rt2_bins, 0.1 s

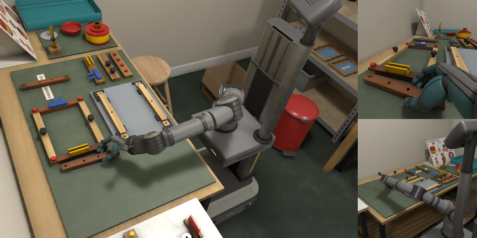R 668 64 35, 70 -5 -71, -6 -100 0, 31, tips 12 17 105, 20 61 105, 5 60 105. Base. Camera 906 766 985, -43 -56 -71, -86 50 13

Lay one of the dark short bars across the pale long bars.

0 128 128 127 128 128 128 155 128 128 128 128 128 128 128 128 128 128 128 128
